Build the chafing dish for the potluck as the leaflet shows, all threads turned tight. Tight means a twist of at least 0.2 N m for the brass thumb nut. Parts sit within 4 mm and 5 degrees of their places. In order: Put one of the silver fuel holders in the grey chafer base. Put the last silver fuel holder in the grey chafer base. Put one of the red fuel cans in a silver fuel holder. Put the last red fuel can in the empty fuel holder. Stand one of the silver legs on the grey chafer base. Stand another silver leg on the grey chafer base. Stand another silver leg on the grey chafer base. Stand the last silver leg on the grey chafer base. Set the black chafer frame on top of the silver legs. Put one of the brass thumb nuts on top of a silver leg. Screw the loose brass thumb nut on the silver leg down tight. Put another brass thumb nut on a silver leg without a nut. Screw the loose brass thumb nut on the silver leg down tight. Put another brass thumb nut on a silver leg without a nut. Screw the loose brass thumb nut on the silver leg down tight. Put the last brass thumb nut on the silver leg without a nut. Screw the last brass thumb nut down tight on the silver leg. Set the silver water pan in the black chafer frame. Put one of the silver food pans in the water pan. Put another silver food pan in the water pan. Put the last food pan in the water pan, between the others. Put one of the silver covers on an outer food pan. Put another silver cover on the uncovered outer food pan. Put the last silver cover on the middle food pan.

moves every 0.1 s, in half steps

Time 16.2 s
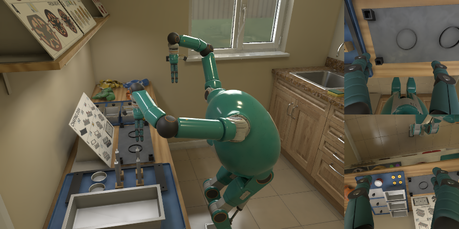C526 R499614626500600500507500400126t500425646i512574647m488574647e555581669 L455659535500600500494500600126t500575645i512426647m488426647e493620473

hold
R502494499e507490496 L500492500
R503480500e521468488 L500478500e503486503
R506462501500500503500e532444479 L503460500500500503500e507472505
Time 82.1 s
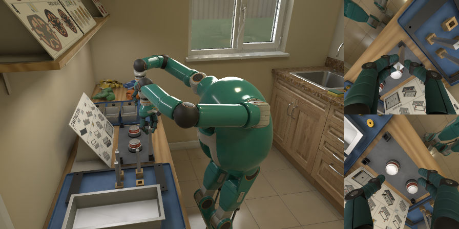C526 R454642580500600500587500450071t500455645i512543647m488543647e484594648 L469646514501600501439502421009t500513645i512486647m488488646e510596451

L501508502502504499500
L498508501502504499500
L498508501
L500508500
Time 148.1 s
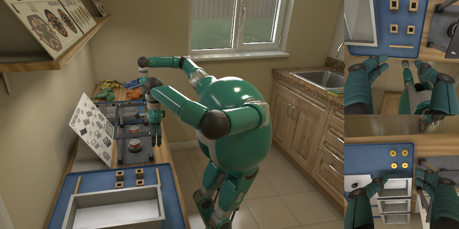C526 R452653633500600499517499401057t500462645i512537646m488537647e519602667 L481635474497600500484500599057t500538645i512463647m488463647e533591420

R522590533e536502506 L568508416
R518582529e525484503 L568510416497500497500
R516570526e516476500 L568512416
R512558521e507478499 L566510417
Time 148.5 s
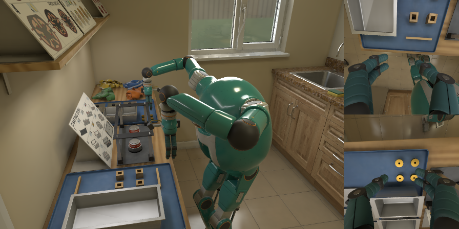C526 R457671640500600499517499402057t500462645i512537646m488537647e525600668 L496637455498600499484501599057t500538645i512463647m488463647e553592408

R508546516e500480497 L566512417
R507536512e493480495 L566514417500500497500
R504522507e495484497 L562514424
Re499494498 L555510432
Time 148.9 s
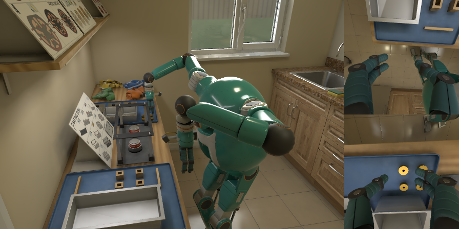C526 R458679643500600499517499402057t500462645i512537646m488537647e525596667 L510640438499600500484500599057t500538645i512463647m488463647e576592402

L548510442
L540508451
L531504462499500498500
L523506471
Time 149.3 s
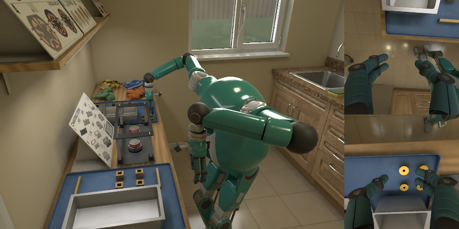C526 R458679643500600499517499402057t500462645i512537646m488537647e525596667 L519642427499600500484500599057t500538645i512463647m488463647e590591402

R500500500502500499500 L513504481
hold
hold
Rt500501500i500499500m500499500 L500500500
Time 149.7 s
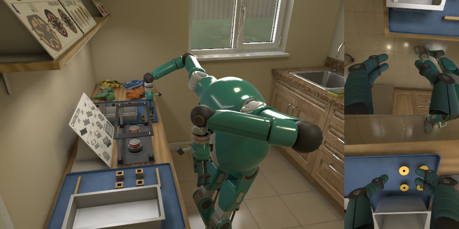C526 R458679643500600500517500402057t500462645i512537646m488537647e525596667 L521642425500600500484500599057t500538645i512463647m488463647e592590403

R502502499t500509500i500491500m500491500
R502504499t500512500i500488500m500488500
R502506499t500512500i500488500m500488500
R502506499t500501500i500499500m500499500
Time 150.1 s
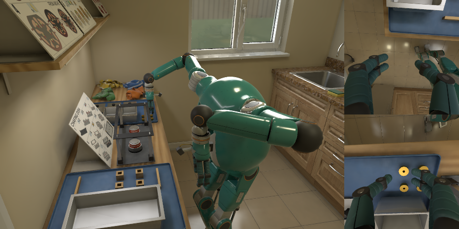C526 R458680643500600500517500402038t500472645i512527646m488527647e525596667 L521642425500600500484500599057t500538645i512463647m488463647e592590403

R502506499t500504499i500497499m500496499
R502504499t500503500i500497500m500497500
R502504499t500503500i500497500m500497500
R502506499t500506499i500495499m500495499
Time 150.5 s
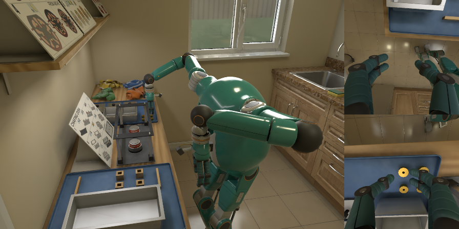C526 R459681643500600500517500402031t500476645i512524646m488524646e524596667 L521642425500600500484500599057t500538645i512463647m488463647e592590403

R503506497t500502500i500498500m500497500
R503506497t500503500i500498500
R502514499t500506498i500495499m500495499e493488498
R502522499t500501500i500500501m500499500e487486497
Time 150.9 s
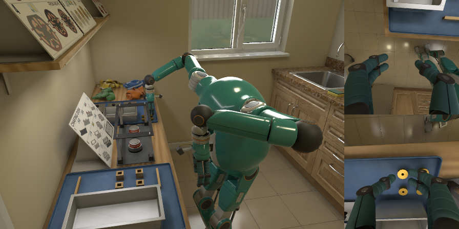C526 R459683642500600500517500402024t500479645i512521646m488520646e524595667 L521642425500600500484500599057t500538645i512463647m488463647e592590403

R502522499t500504499i500497499m500496499e490492498
R500518500t500496502i500501501m500502501e493496498
hold
Rm500503501
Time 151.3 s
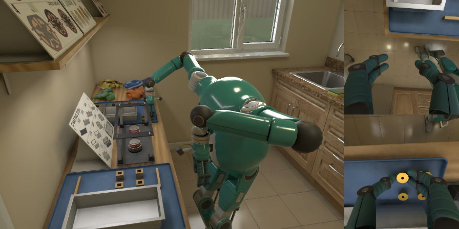C526 R459686642500600500517500402024t500479645i512520646m488520646e521594666 L521642425500600500484500599057t500538645i512463647m488463647e592590403

hold
Rm500501500
Rt500505500i500496500m500496500
Ri500495500m500495500
